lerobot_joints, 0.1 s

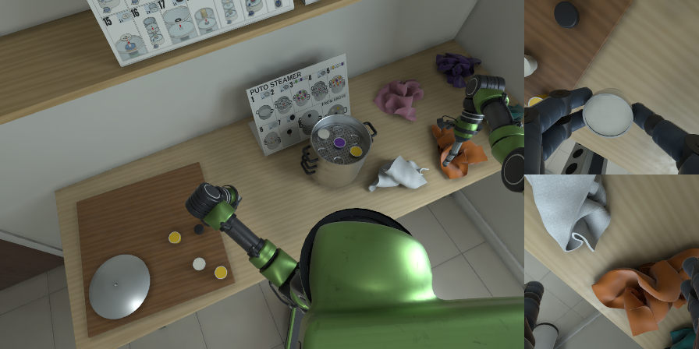R joints -4 58 21 3 -115 4, 695 -172 181, 7 0 -100, 100 0 7, 126, tips 0 -75 146, 12 74 147, -12 74 147. L joints 63 0 112 36 -108 102, 292 529 159, -9 5 -99, 88 -45 -10, 33, tips 0 24 144, 12 -26 146, -12 -26 146. Torso joints 733. Base. Camera 13 306 1131, 41 13 -90, 21 -98 -5
{"right_j1.pos": -4.0, "right_j2.pos": 58.4, "right_j3.pos": 20.8, "right_j4.pos": 2.9, "right_j5.pos": -115.0, "right_j6.pos": 4.3, "right_grip.pos": 100, "right_thumb_x.pos": 0.0, "right_thumb_y.pos": -74.9, "right_thumb_z.pos": 145.6, "right_index_x.pos": 11.5, "right_index_y.pos": 73.6, "right_index_z.pos": 146.7, "right_middle_x.pos": -11.5, "right_middle_y.pos": 73.6, "right_middle_z.pos": 146.7, "left_j1.pos": 63.1, "left_j2.pos": -0.3, "left_j3.pos": 111.7, "left_j4.pos": 36.1, "left_j5.pos": -107.6, "left_j6.pos": 102.0, "left_grip.pos": 26, "left_thumb_x.pos": 0.0, "left_thumb_y.pos": 24.5, "left_thumb_z.pos": 144.3, "left_index_x.pos": 11.5, "left_index_y.pos": -25.9, "left_index_z.pos": 146.4, "left_middle_x.pos": -11.5, "left_middle_y.pos": -26.0, "left_middle_z.pos": 146.1, "t1.pos": 733.0, "forward.pos": 0.0, "left.pos": 0.0, "turn_left.pos": 0.0}

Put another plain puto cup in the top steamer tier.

{"right_j1.pos": -4.0, "right_j2.pos": 58.4, "right_j3.pos": 20.9, "right_j4.pos": 2.9, "right_j5.pos": -115.1, "right_j6.pos": 4.3, "right_grip.pos": 100, "right_thumb_x.pos": 0.0, "right_thumb_y.pos": -74.8, "right_thumb_z.pos": 145.6, "right_index_x.pos": 11.5, "right_index_y.pos": 73.6, "right_index_z.pos": 146.8, "right_middle_x.pos": -11.5, "right_middle_y.pos": 73.6, "right_middle_z.pos": 146.8, "left_j1.pos": 52.8, "left_j2.pos": -1.9, "left_j3.pos": 116.4, "left_j4.pos": 36.9, "left_j5.pos": -108.7, "left_j6.pos": 106.0, "left_grip.pos": 15, "left_thumb_x.pos": 0.0, "left_thumb_y.pos": 13.8, "left_thumb_z.pos": 140.6, "left_index_x.pos": 11.5, "left_index_y.pos": -15.3, "left_index_z.pos": 143.6, "left_middle_x.pos": -11.5, "left_middle_y.pos": -15.4, "left_middle_z.pos": 143.3, "t1.pos": 733.0, "forward.pos": 0.1, "left.pos": -0.1, "turn_left.pos": 0.0}
